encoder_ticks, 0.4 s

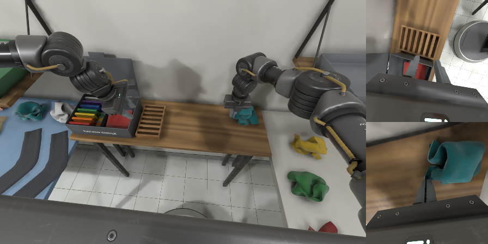R joints 78 10 -98 44 -74 -2 123, 641 -190 49, 2 -2 -100, 4 -100 2, 2. L joints 99 49 -109 119 -59 -6 69, 502 254 191, 21 -25 -94, -98 -5 -20, 38. Torso joints 795. Base. Head 6 54. Camera 123 8 680, 58 6 -81, 10 -99 0
2937,2157,928,2553,1203,2021,3452,2,3178,2610,812,3397,1381,1981,2830,38,795,0,0,2048,2113,2668

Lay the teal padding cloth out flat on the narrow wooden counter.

2954,2180,950,2631,1178,1990,3501,0,3181,2611,810,3409,1409,1981,2860,38,794,0,0,2048,2113,2668
